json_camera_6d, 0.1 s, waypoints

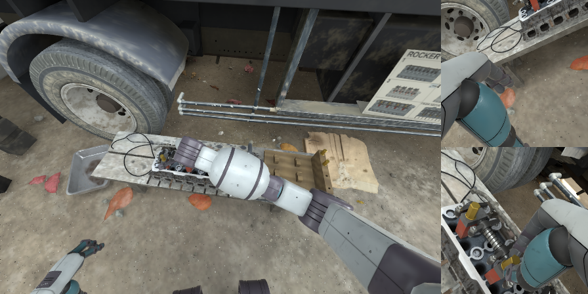R -153 57 774, 1 57 82, -33 -78 54, 3, tips 22 41 153, 24 74 155, 9 56 87. L -431 411 562, 0 57 82, 10 82 -57, 119, tips 21 13 152, 30 -130 154, 6 -130 154. Base. Head -6 55. Camera 1189, 0 -57 -82
{"right": {"position": [-0.153, 0.057, 0.774], "rotation": [-0.945, 0.272, -0.180, -0.326, -0.778, 0.537], "gripper": 0.003, "thumb": [0.022, 0.041, 0.153], "index": [0.024, 0.074, 0.155], "middle": [0.009, 0.056, 0.087]}, "left": {"position": [-0.431, 0.411, 0.562], "rotation": [0.995, -0.082, 0.057, 0.100, 0.818, -0.567], "gripper": 0.119, "thumb": [0.021, 0.013, 0.152], "index": [0.030, -0.130, 0.154], "middle": [0.006, -0.130, 0.154]}, "base": [0.000, 0.000, 0.000], "head": [-0.100, 0.965]}

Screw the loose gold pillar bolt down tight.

{"right": {"position": [-0.153, 0.057, 0.773], "rotation": [-0.946, 0.269, -0.183, -0.325, -0.782, 0.531], "gripper": 0.004, "thumb": [0.025, 0.040, 0.152], "index": [0.024, 0.076, 0.154], "middle": [0.009, 0.056, 0.086]}, "left": {"position": [-0.431, 0.412, 0.562], "rotation": [0.995, -0.082, 0.057, 0.100, 0.818, -0.567], "gripper": 0.119, "thumb": [0.021, 0.013, 0.152], "index": [0.030, -0.130, 0.154], "middle": [0.006, -0.130, 0.154]}, "base": [0.000, 0.000, 0.000], "head": [-0.100, 0.965]}
